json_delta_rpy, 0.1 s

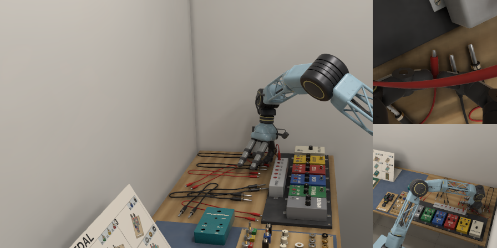R 744 -321 8, 4 13 -99, 31 94 14, 4, tips 0 -15 158, 30 124 158, 0 13 160, -30 125 157. Base. Camera 241 1500 722, 41 -87 -27, -91 -41 -5

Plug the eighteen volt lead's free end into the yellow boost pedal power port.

{"arm": {"position": {"x": -0.4, "y": 0.6, "z": -0.1}, "grip": 0.00, "thumb": {"thumb_x": 0.0, "thumb_y": -1.7, "thumb_z": 0.1}, "middle": {"middle_x": 0.0, "middle_y": 1.6, "middle_z": 0.1}}}
